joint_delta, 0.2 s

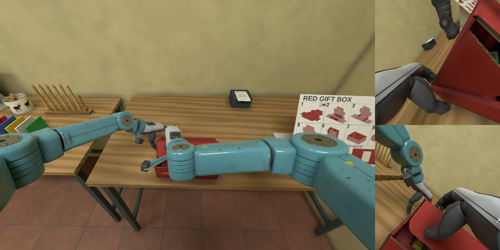R joints 77 10 -94 102 9 -82 98, 524 64 159, 36 17 -92, 93 4 38, 54, tips 16 10 124, 21 79 126, 4 78 125. L joints 78 27 -94 58 109 -31 -24, 624 117 59, -4 -19 -98, -74 66 -10, 56, tips 15 -11 125, 21 -82 125, 4 -82 125. Torso joints 309. Base. Head 0 42. Camera 151 0 591, 74 0 -67, 0 -100 0

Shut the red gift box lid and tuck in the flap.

R499497509459535539476495t500506500i500496500m500498500 L499499501498501499498499t500500500i499501499m500500500 E500499
